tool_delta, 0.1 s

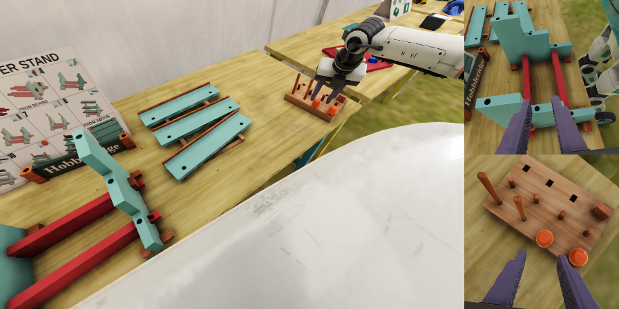R 349 411 559, 11 94 34, 95 1 -31, 47. L -543 225 -48, 54 73 42, 61 0 -79, 30. Base. Head -31 55. Camera 516, 0 82 57, 100 0 0

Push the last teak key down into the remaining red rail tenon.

R536537512492500517500 B500500500 E500500
